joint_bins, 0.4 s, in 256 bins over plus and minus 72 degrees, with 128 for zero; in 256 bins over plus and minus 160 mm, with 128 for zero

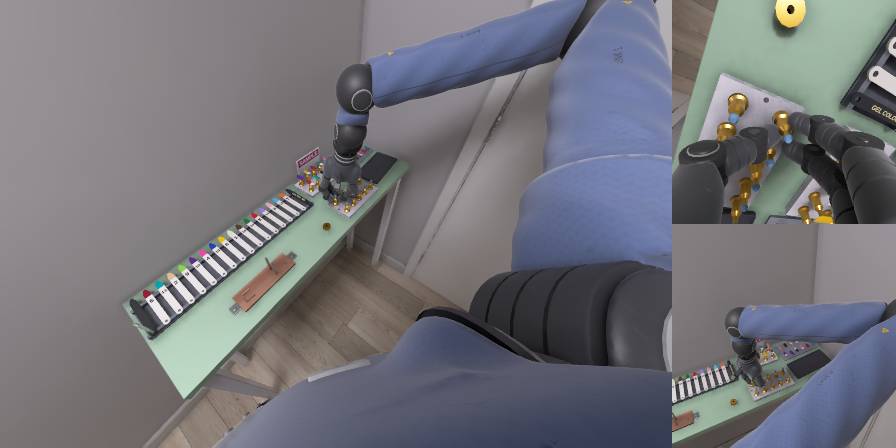R joints 115 54 -118 131 -70 -6 115, 636 -275 44, 22 3 -97, 63 76 17, 3, tips 0 -15 177, 15 13 180, -15 8 177. Torso joints 600. Base. Camera 125 -39 571, 58 -27 -77, -42 -91 0

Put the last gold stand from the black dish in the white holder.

127 128 128 128 128 127 128 9 128 123 129 128 134 130 128 130 128 128 128 128 128
